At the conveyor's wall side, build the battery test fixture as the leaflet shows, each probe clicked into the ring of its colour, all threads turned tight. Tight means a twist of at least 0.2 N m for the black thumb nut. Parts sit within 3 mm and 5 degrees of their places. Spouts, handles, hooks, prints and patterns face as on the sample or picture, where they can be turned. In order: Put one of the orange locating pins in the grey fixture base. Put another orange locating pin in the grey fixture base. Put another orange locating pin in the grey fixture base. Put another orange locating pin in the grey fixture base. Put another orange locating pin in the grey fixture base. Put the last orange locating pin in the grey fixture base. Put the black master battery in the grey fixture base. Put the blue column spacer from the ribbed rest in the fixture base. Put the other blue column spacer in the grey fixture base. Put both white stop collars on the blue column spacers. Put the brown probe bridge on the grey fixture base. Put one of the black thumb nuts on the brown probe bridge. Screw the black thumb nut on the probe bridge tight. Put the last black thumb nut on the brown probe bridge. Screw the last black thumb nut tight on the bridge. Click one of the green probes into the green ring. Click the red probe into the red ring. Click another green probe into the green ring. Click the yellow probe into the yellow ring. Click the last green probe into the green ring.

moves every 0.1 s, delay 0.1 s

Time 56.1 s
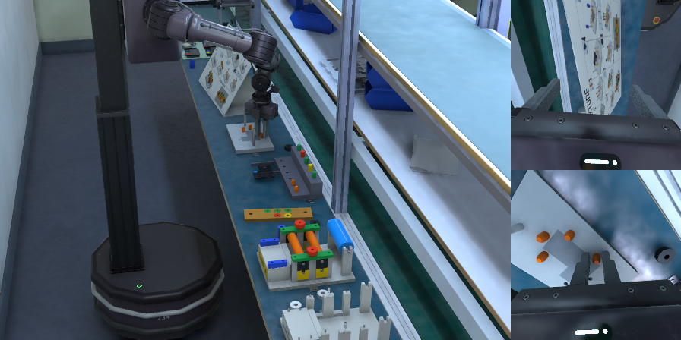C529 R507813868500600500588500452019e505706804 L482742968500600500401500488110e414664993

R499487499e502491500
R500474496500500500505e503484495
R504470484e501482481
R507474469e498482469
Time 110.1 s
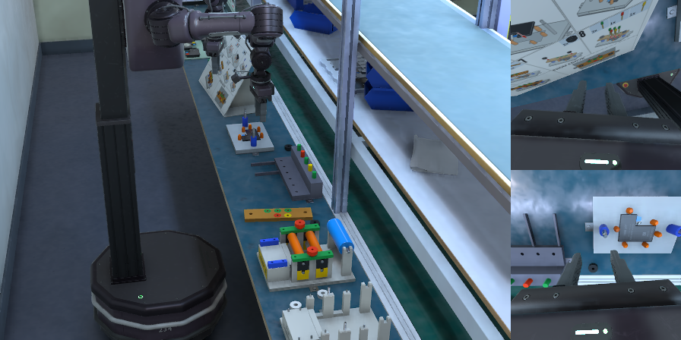C529 R507786846500600500471500596045e510680781 L464781944500600500485500401029e402689977

B500451500
B500447500
B500444500
B500441500
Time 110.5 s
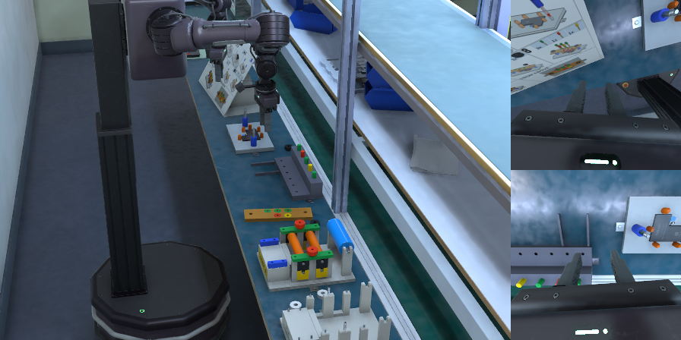C529 R511786825500600500471500596045e515680761 L468781924500600500486500401029e406689956

B500438500
B500436500
B500433500
B500431501
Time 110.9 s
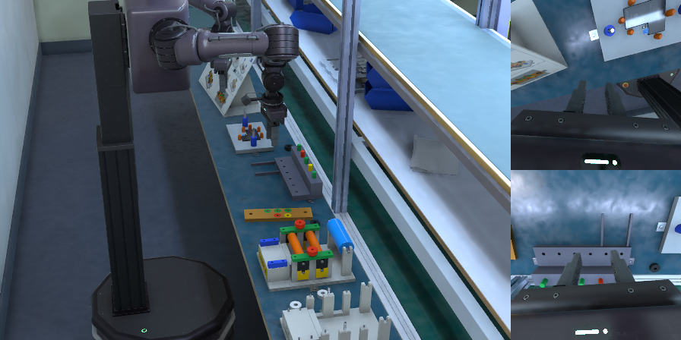C529 R516786799500600500471500596045e520680734 L473781897500600500485500401029e412689930

B500430501
B500429500
B500427499
B500427500
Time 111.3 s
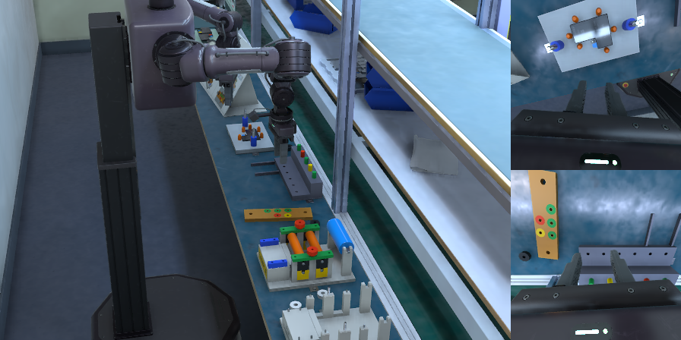C529 R523786768500600500471500596045e526680704 L479781867500600500486500401029e418689899

B501427500
B501427500
B500427500
B500428500
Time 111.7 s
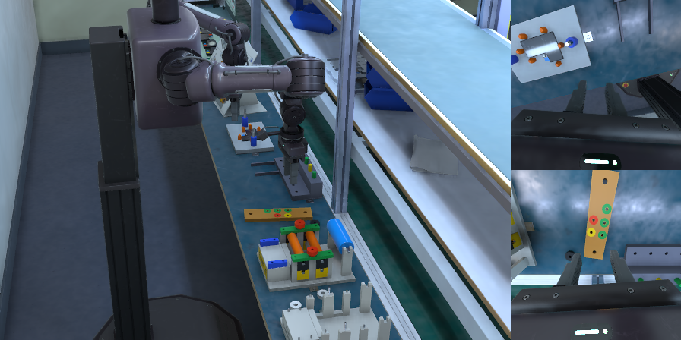C529 R530786736500600500471500596045e533680672 L486781835500600500486500401029e425689868

B500429500
B500431500
B500433501
B500435501
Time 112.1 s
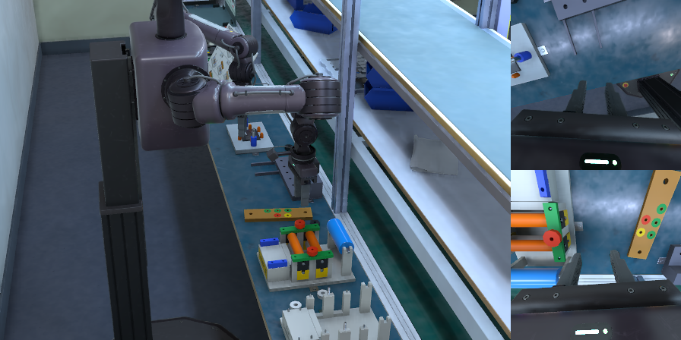C529 R536786705500600500471500596045e540680641 L493781804500600500486500401029e431689837

B500437500
B500440500
B500443500
B500447500
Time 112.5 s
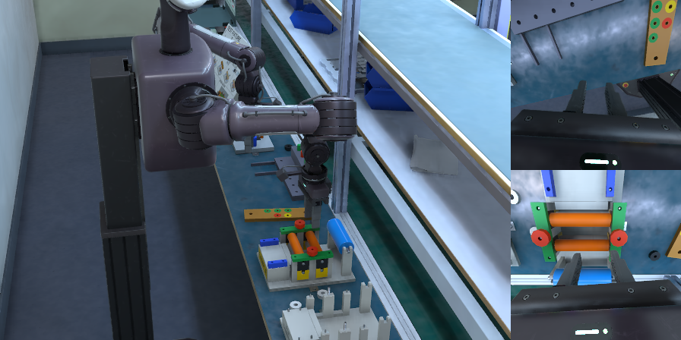C529 R542786678500600500471500596045e545680614 L498781776500600500486500401029e436689809

B500450500
B500454500
B500458500
B500462500
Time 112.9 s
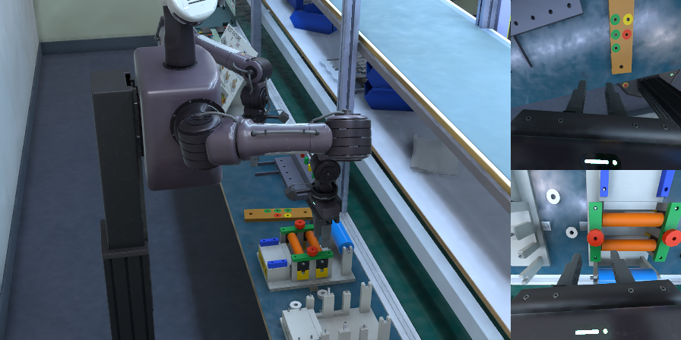C529 R546786656500600500471500596045e550680592 L503781754500600500486500401029e441689787

B500466500
B500471500
B500477500
B500482500
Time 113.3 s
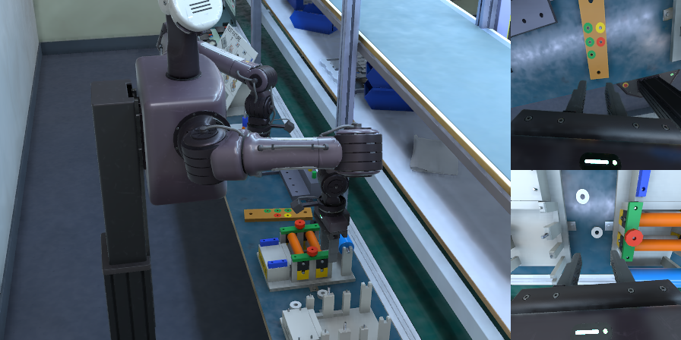C529 R549786641500600500471499596045e553680577 L506781739500600500486500401029e444689772

B500486500
B500491500
B500496500
hold
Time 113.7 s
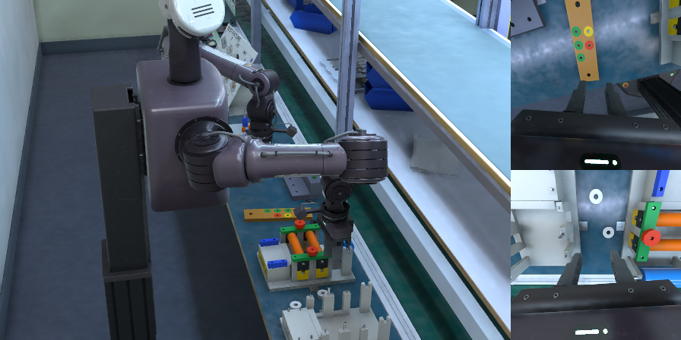C529 R551786635500600500471500596045e554680571 L507781733500600500486500401029e445689766

hold
R498505502500487500500
R497511503500474500500
R497515504500468500500
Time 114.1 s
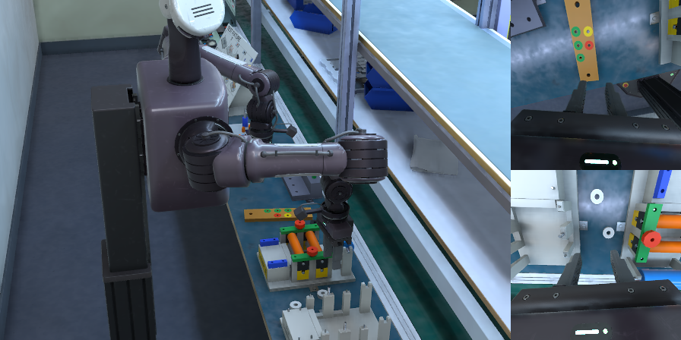C529 R550787635500600500464500593045e554680571 L507781733500600500486500401029e445689766

R497515505500466500500
R496515505500465500500
R496515505501464500500e500499519
R496515505501464500500e501505513
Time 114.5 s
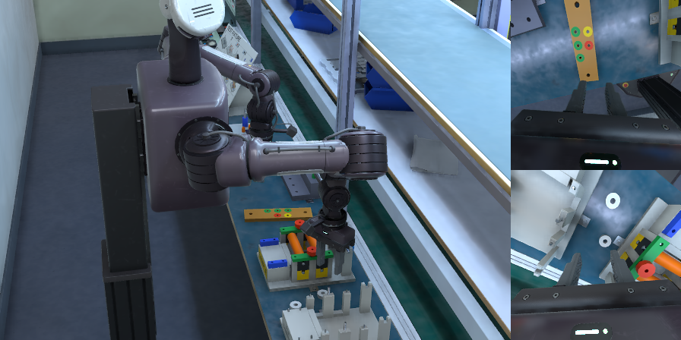C529 R549794638499600499423500564045e555681578 L507781733500600500486500401029e445689766

R496515505500465500500e501513511
R497516504500465500500e501516508
R497516504500465499500e501516507
R497514505501465499500e500514507 Le501499500
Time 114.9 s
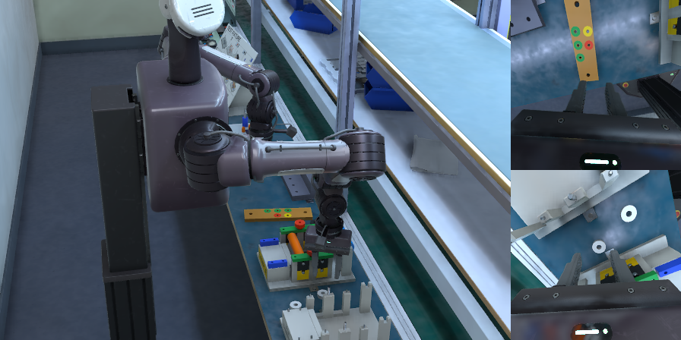C529 R548801640499600499401499514045e555685583 L507781733500600500486500401029e445689766

R497515504501467500500e499515508
R497516504500476500500e499514509
R498516503500486500500e499514506
R499510501500494500500e499511503
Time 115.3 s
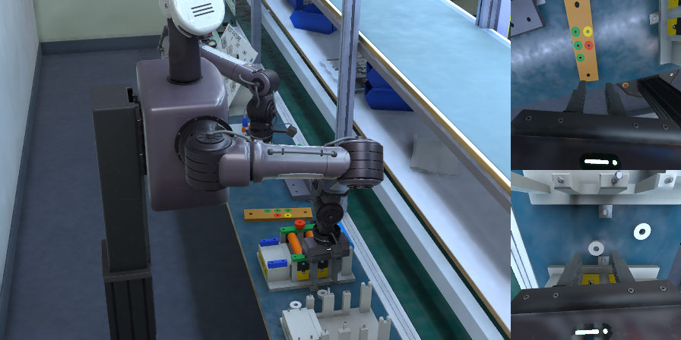C529 R547808643500600500405500468045e555691586 L507781733500600500486500401029e445689766

hold
hold
hold
hold
R499512498501500500500e499514495
